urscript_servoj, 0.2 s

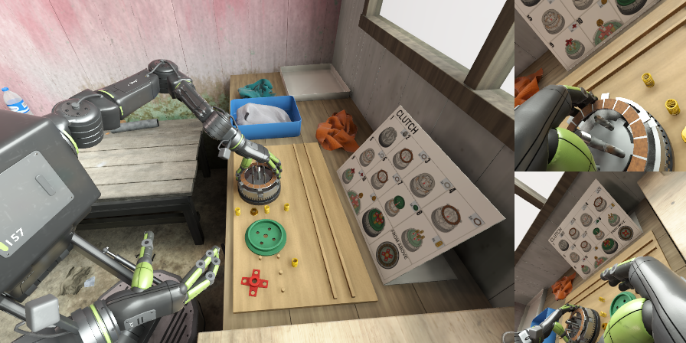R joints 34 23 -24 123 65 -62 87, 430 28 1077, -19 97 -11, 96 16 -24, 96, tips 15 -12 123, 21 106 124, 4 106 125, -13 107 122, -28 104 102. L joints 67 88 -80 120 47 -59 70, 434 417 879, 4 -3 -100, -92 -39 -2, 96, tips 15 19 118, 22 -112 121, 3 -113 123, -13 -109 120, -33 -114 96. Torso joints 381. Base. Camera 648 -151 1477, -26 68 -69, 95 32 -4
servoj([0.5964, 0.4018, -0.4230, 2.1474, 1.1366, -1.0792, 1.5210]) # right
rq_move(0) # right
set_thumb([0.015, -0.012, 0.123]) # right
set_index([0.021, 0.106, 0.124]) # right
set_middle([0.004, 0.106, 0.125]) # right
set_ring([-0.013, 0.107, 0.122]) # right
set_little([-0.028, 0.104, 0.102]) # right
servoj([1.1631, 1.5287, -1.3909, 2.0959, 0.8242, -1.0300, 1.2185]) # left
rq_move(0) # left
set_thumb([0.015, 0.019, 0.118]) # left
set_index([0.022, -0.112, 0.121]) # left
set_middle([0.003, -0.113, 0.123]) # left
set_ring([-0.013, -0.109, 0.120]) # left
set_little([-0.033, -0.114, 0.096]) # left
set_torso([0.381])
set_base([0.000, 0.000, 0.0000])

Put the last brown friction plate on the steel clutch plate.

servoj([1.1638, 1.5290, -1.3902, 2.0964, 0.8251, -1.0310, 1.2181]) # left
set_thumb([0.014, 0.019, 0.118]) # left
set_index([0.022, -0.111, 0.121]) # left
set_middle([0.003, -0.113, 0.124]) # left
set_ring([-0.013, -0.109, 0.121]) # left
set_little([-0.033, -0.115, 0.096]) # left
set_base([0.000, 0.000, 0.0002])
